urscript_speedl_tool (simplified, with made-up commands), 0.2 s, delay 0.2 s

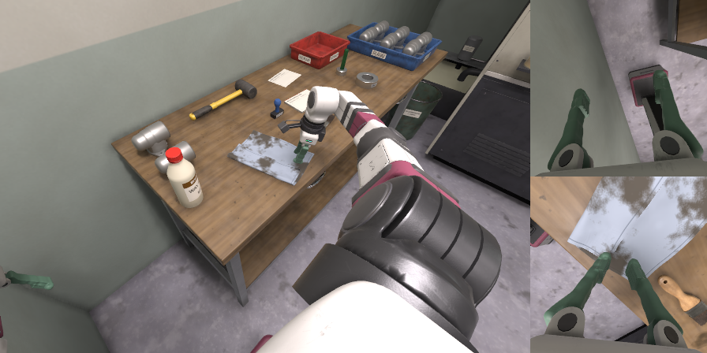R 111 570 569, -18 98 3, 13 -1 99, 26. L -517 559 123, 0 100 0, 69 0 72, 100. Camera 626, 0 77 64, 100 0 0

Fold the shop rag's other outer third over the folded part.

right: speedl(in_tool([-0.028, 0.051, -0.003, -0.29, 0.21, 0.88]), a=5)
right: rq_move(160)
left: speedl(in_tool([0.000, 0.000, 0.000, 0.00, 0.00, 0.00]), a=5)
left: rq_move(0)
